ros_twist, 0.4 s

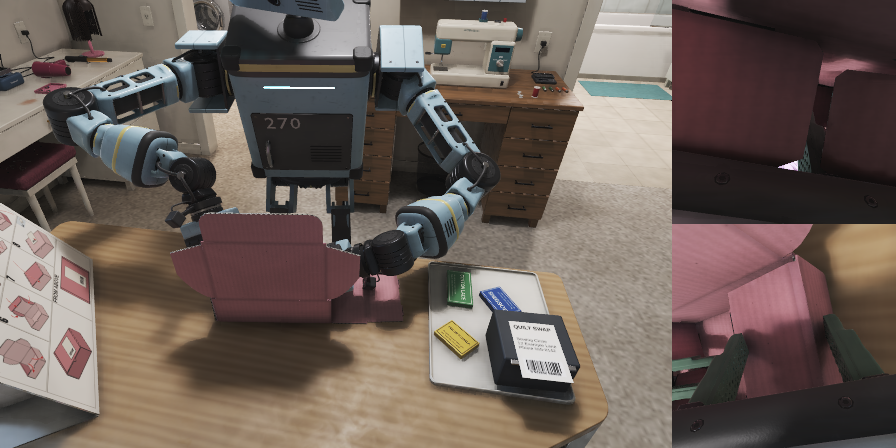R 542 -120 74, 50 34 -79, -1 -92 -40, 66. L 520 12 45, -5 -93 -38, 100 -5 1, 21. Base. Camera 1178 97 669, -80 -1 -59, -1 100 1

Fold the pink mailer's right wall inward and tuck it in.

right_twist: {linear: {x: 0.002, y: -0.004, z: -0.047}, angular: {x: -1.03, y: -0.01, z: -0.01}}
right_gripper: {position: 0.053}
left_twist: {linear: {x: 0.000, y: 0.000, z: 0.000}, angular: {x: 0.00, y: 0.00, z: 0.00}}
left_gripper: {position: 0.022}
cmd_vel: {linear: {x: 0.000, y: 0.000}, angular: {z: 0.000}}
